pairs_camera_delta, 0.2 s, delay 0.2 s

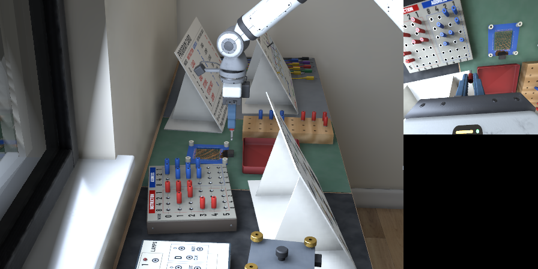R 80 -33 1716, 0 90 44, 7 -43 90, 12. Base. Camera 880, 0 -90 -43

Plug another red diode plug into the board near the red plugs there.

position x=-40 y=+53 z=-77 rotation rx=-0.7 ry=-4.6 rz=-1.8 grip=-12
